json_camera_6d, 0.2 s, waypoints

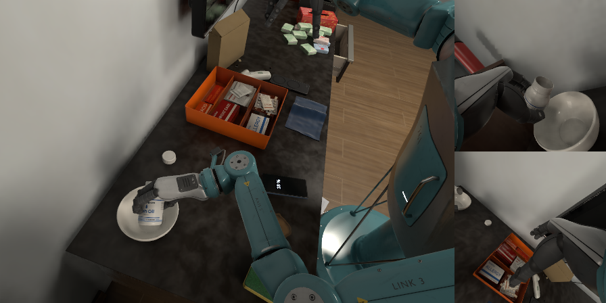R 157 -299 611, -12 62 77, -95 -31 10, 96, tips 15 -12 123, 21 106 124, 4 106 125. L -172 122 577, -66 56 51, 69 16 71, 46, tips 15 -13 124, 21 -73 125, 4 -74 125. Camera 679, 12 -62 -77
{"right": {"position": [0.157, -0.299, 0.611], "rotation": [-0.302, 0.720, -0.624, -0.946, -0.309, 0.101], "gripper": 0.096, "thumb": [0.015, -0.012, 0.123], "index": [0.021, 0.106, 0.124], "middle": [0.004, 0.106, 0.125]}, "left": {"position": [-0.172, 0.122, 0.577], "rotation": [-0.313, -0.812, 0.492, 0.687, 0.164, 0.708], "gripper": 0.046, "thumb": [0.015, -0.013, 0.124], "index": [0.021, -0.073, 0.125], "middle": [0.004, -0.074, 0.125]}}

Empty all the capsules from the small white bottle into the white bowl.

{"right": {"position": [0.157, -0.299, 0.611], "rotation": [-0.302, 0.720, -0.624, -0.946, -0.309, 0.101], "gripper": 0.096, "thumb": [0.015, -0.012, 0.123], "index": [0.021, 0.106, 0.124], "middle": [0.004, 0.106, 0.125]}, "left": {"position": [-0.182, 0.148, 0.563], "rotation": [-0.365, -0.704, 0.610, 0.696, 0.229, 0.681], "gripper": 0.031, "thumb": [0.016, -0.027, 0.122], "index": [0.021, -0.064, 0.123], "middle": [0.004, -0.069, 0.124]}}
